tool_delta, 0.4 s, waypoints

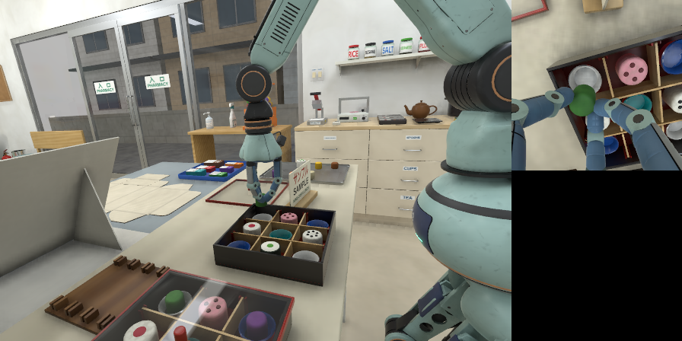R 3 229 580, 1 100 0, 38 0 -92, 15, tips 0 -35 146, 5 2 148, -6 2 147. Base. Camera 320, -2 27 96, 100 7 0

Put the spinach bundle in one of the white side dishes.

R501500505500499500499t500508497i487494491m513494491 B500500500
